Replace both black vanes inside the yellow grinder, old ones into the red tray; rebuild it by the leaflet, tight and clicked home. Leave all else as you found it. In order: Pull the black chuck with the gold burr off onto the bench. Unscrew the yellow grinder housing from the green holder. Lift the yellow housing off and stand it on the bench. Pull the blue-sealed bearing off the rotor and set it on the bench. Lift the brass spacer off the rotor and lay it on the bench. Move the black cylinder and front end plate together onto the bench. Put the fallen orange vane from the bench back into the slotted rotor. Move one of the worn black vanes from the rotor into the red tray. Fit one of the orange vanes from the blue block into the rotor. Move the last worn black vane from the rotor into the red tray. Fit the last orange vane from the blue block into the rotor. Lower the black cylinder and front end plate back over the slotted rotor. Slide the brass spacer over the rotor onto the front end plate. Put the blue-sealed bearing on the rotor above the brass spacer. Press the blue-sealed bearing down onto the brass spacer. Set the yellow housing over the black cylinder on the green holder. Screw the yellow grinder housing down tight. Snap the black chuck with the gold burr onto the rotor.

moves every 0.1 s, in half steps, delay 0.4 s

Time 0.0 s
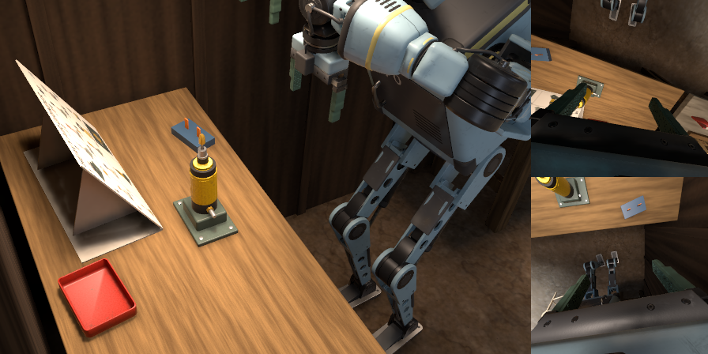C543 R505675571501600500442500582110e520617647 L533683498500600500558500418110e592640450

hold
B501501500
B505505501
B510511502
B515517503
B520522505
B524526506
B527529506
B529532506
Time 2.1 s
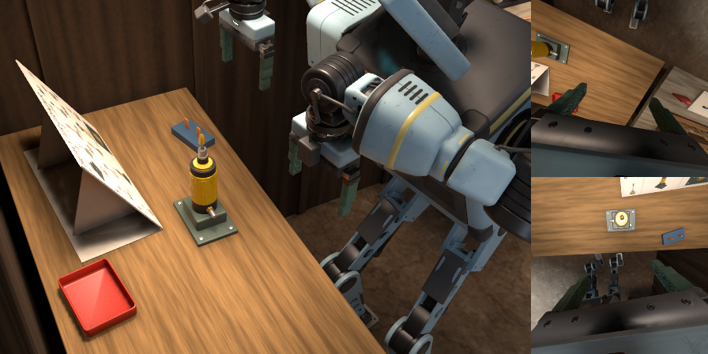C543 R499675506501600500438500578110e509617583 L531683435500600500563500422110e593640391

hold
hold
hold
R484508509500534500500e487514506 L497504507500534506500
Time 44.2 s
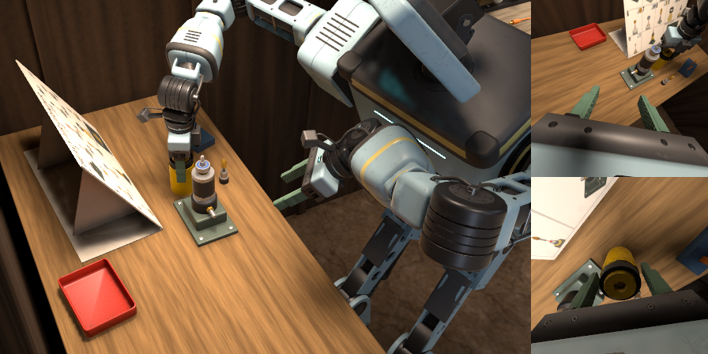C543 R463756527500600500497500600073e491673593 L518716470431571515520500598068e573651390

R503426497 L444542545510524519500
R505410491500502500500 L425554557510526523500
R512410481 L415564564511526526500
R518416470501500498460 L415564566511526528500
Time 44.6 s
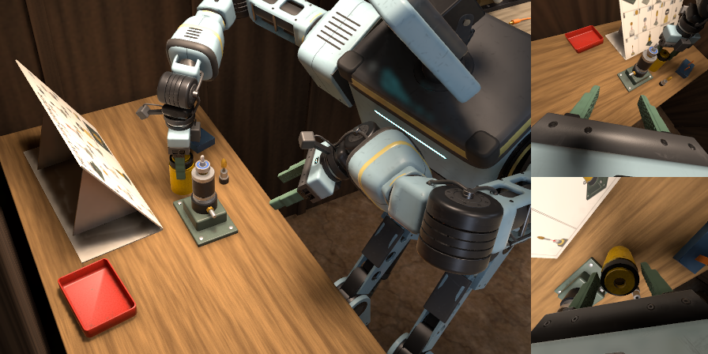C543 R463752527500600500497500600073e492673594 L516717472429568519524499597068e572653390

R525424456500500500460 L418562563511526528500
R532430444500502500460 L423558560513524528500
R539436432500502500460 L441546548511522526500
R543448427500502500463 L462530531507518520500
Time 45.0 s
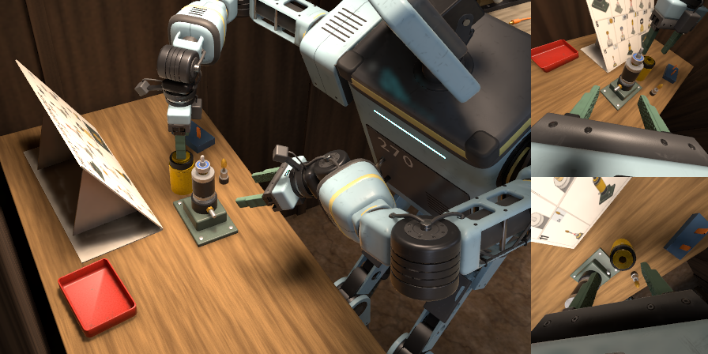C543 R465734524500600500498500600072e494674596 L499729484424553538543497590068e565672393

R539468432 L482514514504510512500
R532490446e485460449
R517512468
R508526486
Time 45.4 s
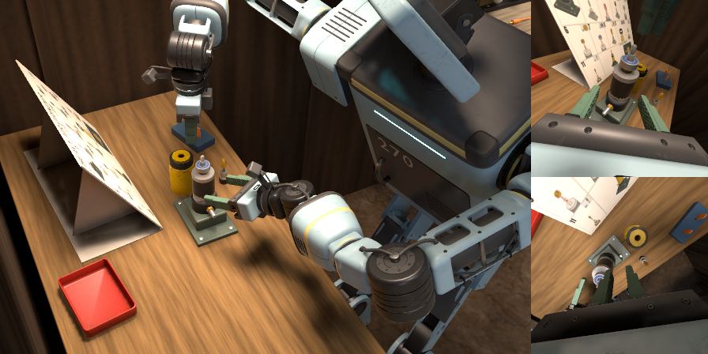C543 R472719511499600500499500600016e490656587 L485740496424535554558499582068e562696401

R501522496
R501508498
hold
hold
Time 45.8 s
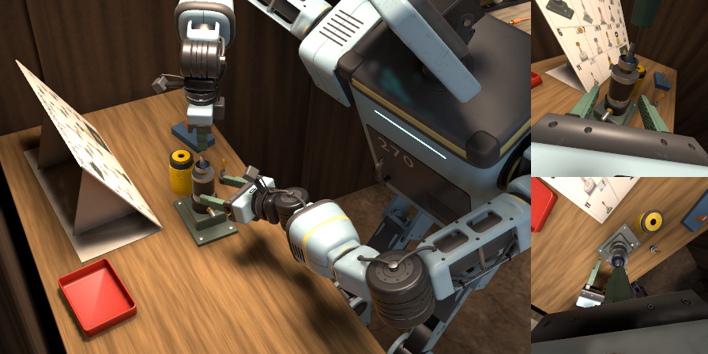C543 R478718501499600501499499600000e488646576 L483741497424531557560501580068e563701402

R499510502 L483506515
R497520501 L466510528
R497524501 L459512534
R498522499 L463510529
L478506517
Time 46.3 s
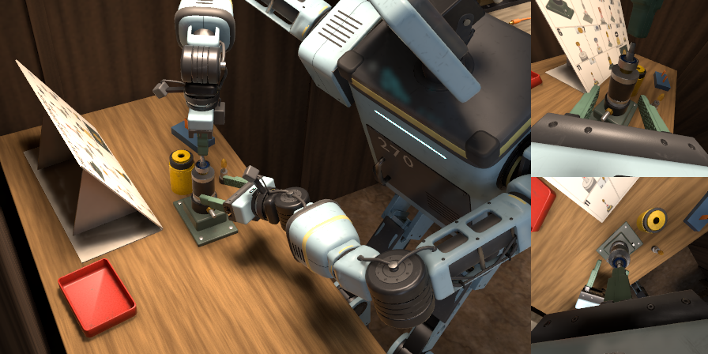C543 R478720501500600500499500600000e487646575 L483741497424531557560500580068e563702402

hold
L496502499
L496500499500500500460
L496500499500500500460
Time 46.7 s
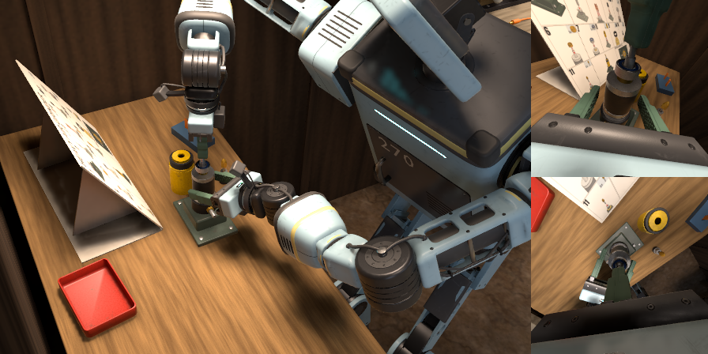C543 R478722501499600500499500600000e486646575 L476743504424531557560501580068e559703411

L498500499500500500460
L498502499501500498460
R497522501 L498500499500500500490
L498492499500500500490
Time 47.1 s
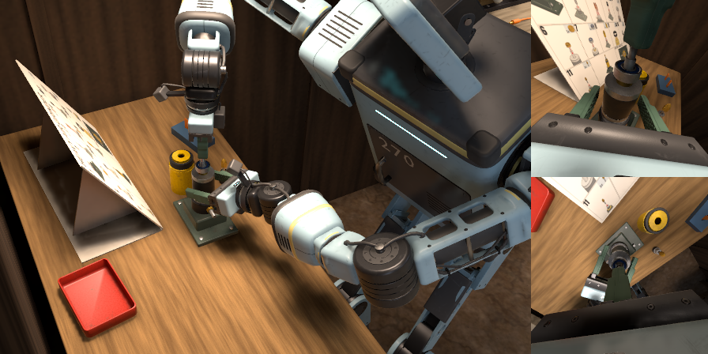C543 R478722501499600500499500600000e486646575 L475743505424531557560501580063e559703412

L497482501500500500490
L497472501
R499522502 L497464501
L499466502
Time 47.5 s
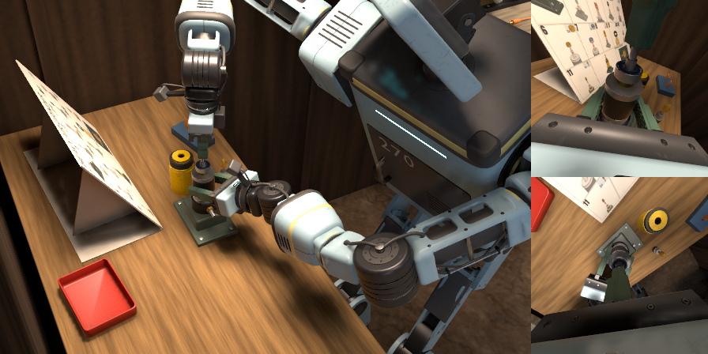C543 R478722501499600500499500600000e486646575 L475743504424531557560500580049e559703412

L499468502
L500472500
hold
hold
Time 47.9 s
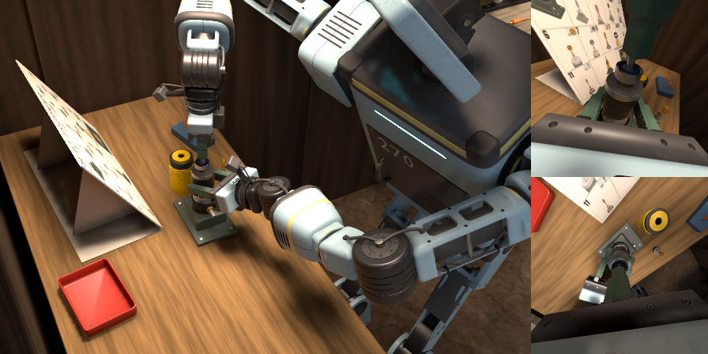C543 R478722500499600500499500600000e486646575 L475740504424532557560500580049e558699412

hold
R501510503 L502488501
R501500503 L500490500
R499490502
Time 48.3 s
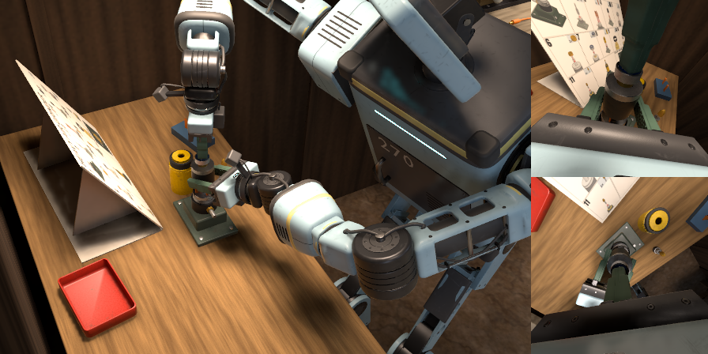C543 R478722500499600500499500600000e486647575 L475737504424532557560500580049e557696411

R502486501500500500540
R502488501500500500540
R500494500500500500540
R498500499500500500529
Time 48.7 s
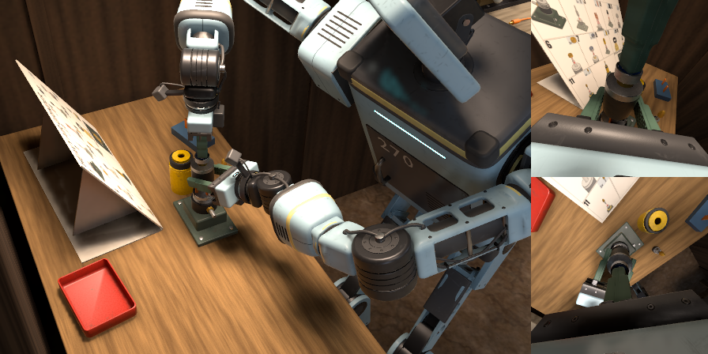C543 R478722501500600500499500600000e487646575 L475736504424531557560500580049e557696411

R500500500
hold
hold
hold
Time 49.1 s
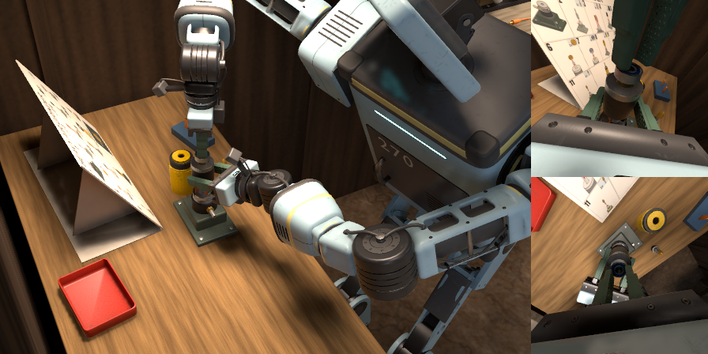C543 R478719501500600500500500600029e487646575 L475735504424531557560500580049e558696411

R500508500
R500516500
R500520500
R500516500
R500510500
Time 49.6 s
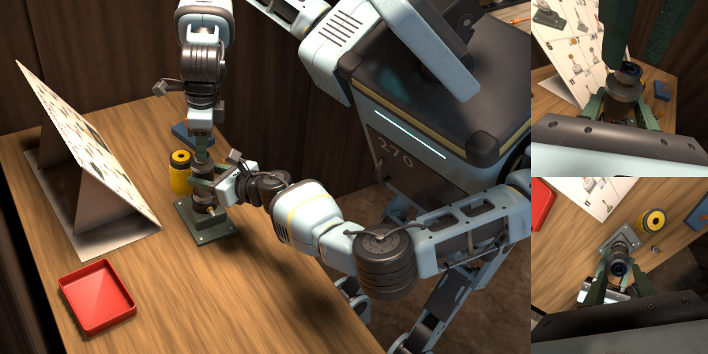C543 R478719501500600500499500600044e487646575 L475736504424531557560500580049e558696411

hold
hold
R500500500500500500460
R500500500500500500460
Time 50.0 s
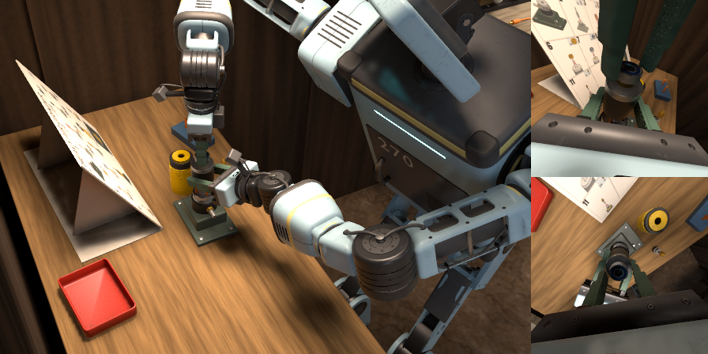C543 R478723501500600500499500600044e486647575 L475736504424531557560500580049e558696411

R500500500500500500463
hold
R501498498 L502502501
R501490498 L502514501
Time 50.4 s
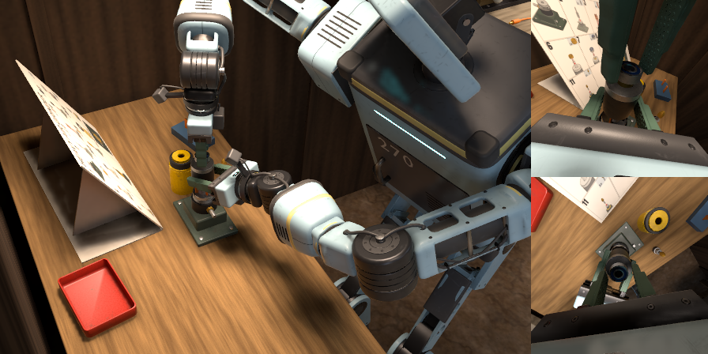C543 R478723501500600500499500600037e486647575 L475736504424531557560500580049e558696411

R500482500 L500528500
R502486501 L500534500
R502494501 L500540500500500500519
L500526500
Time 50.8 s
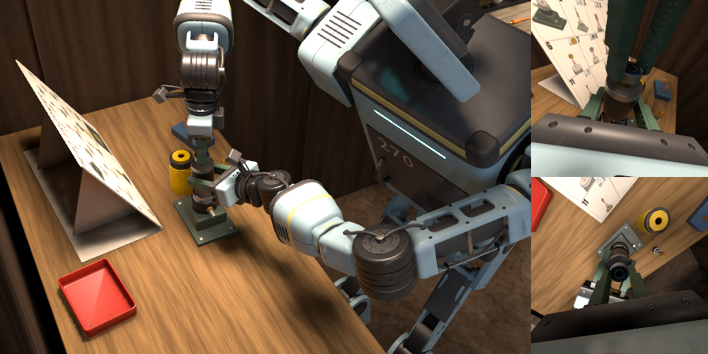C543 R478723501500600500499500600031e486647575 L475736504424531557560500580049e558697411

hold
hold
hold
hold
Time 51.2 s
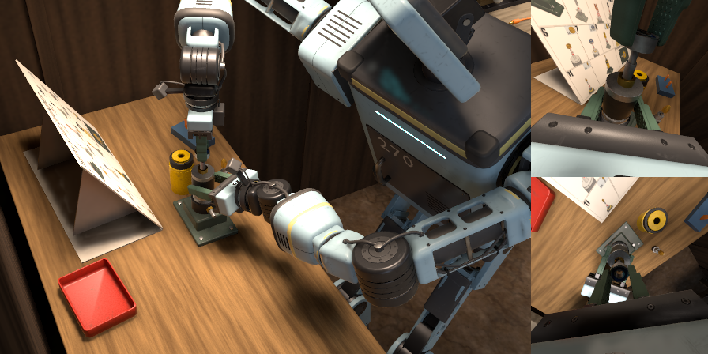C543 R478721501500600500499500600031e487646575 L475743504424531557560500580050e559703412

R496486505 L518492488
R492474514 L539482472
R483480534 L552472460498494495500
R470494557 L560464455494490487500
R457514578 L570452448491482479500
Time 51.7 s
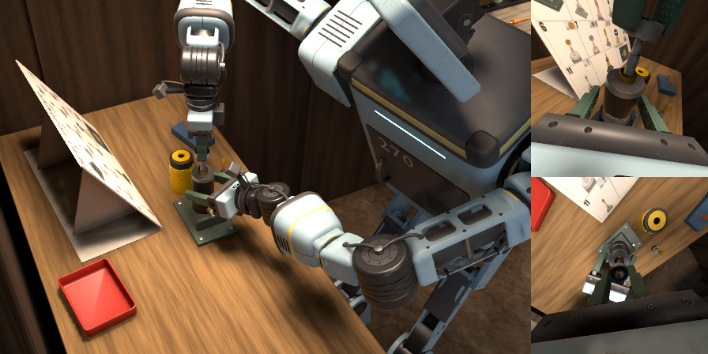C543 R478721501500600500499500600031e487646575 L475744504424531557560500580068e559704412

R451532588 L577444440489476472500
R452548591 L585440434488474470500
R454558587 L589438431487474472500e527384468
R455568583 L589438431487472472500
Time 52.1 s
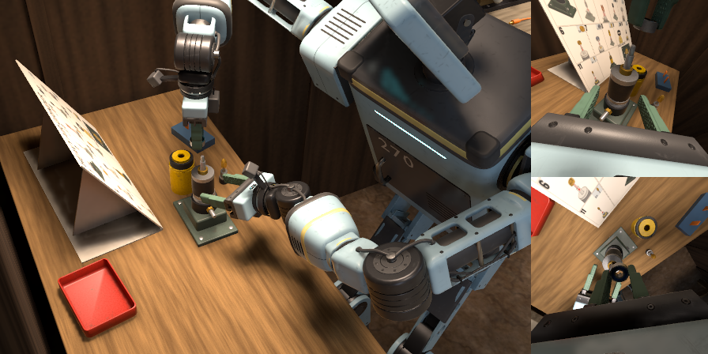C543 R474717508500600500499500600031e490651583 L485739496423535553557499582068e562696402

R456574580503502499500 L582440437487472473500
R461580573 L564454452488476476500
R467582564 L543470465490480481500
R472588551 L522486483495488490500
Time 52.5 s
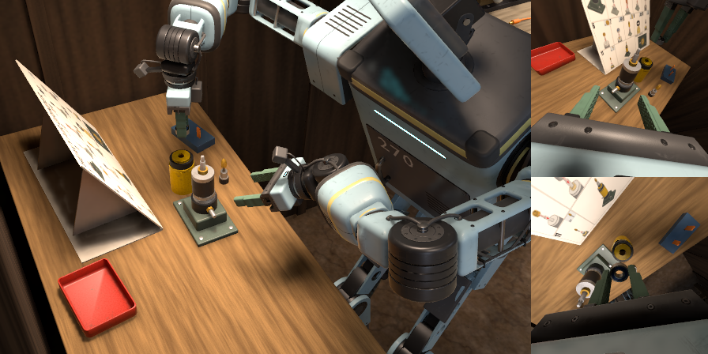C543 R463726527500600499499501600031e495676597 L503726482424555535540497592068e566670393

R476590540 L507496494
R483588528
R492582516
R496566509
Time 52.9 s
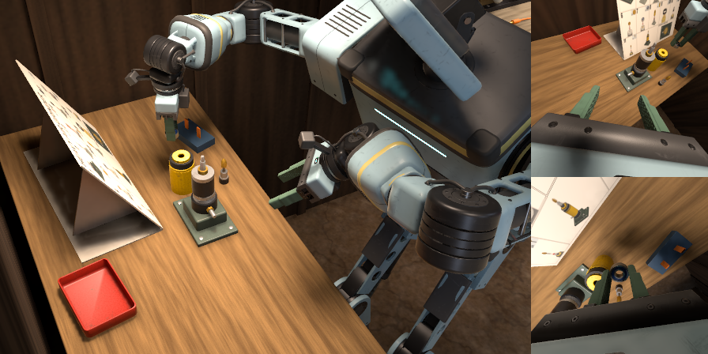C543 R455743542501600500500500600031e503698601 L517716471430569516523500597068e572652391

R497548503
R498532499
R501522498
hold
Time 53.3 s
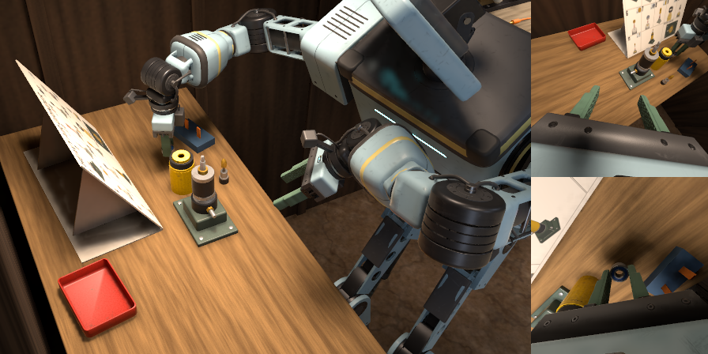C543 R451762548500600500500500600031e507704602 L518716470431571515521500598068e572651391

R500506500
hold
hold
hold
